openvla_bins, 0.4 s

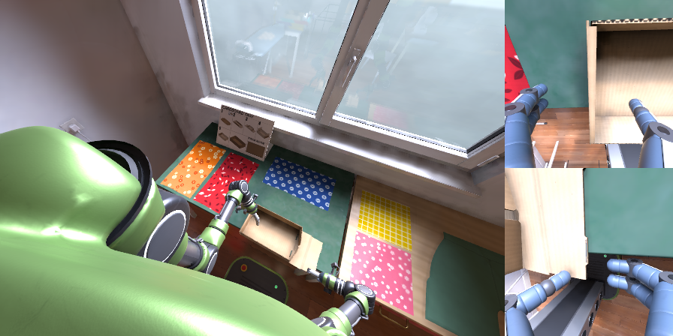R 312 543 861, -31 28 91, 84 53 12, 46, tips 0 -32 129, 12 31 131, -12 31 131. L -27 277 958, -8 65 75, 82 47 -32, 119, tips 0 69 146, 12 -67 147, -12 -68 146. Base. Camera 1010, 0 -56 -83

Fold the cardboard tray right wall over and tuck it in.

128 128 128 128 128 128 93 128 128 128 128 128 128 128 128 128 178 141 102 148 127 107 241 128 128 128 128 128 128 128 128 128 128 128 128
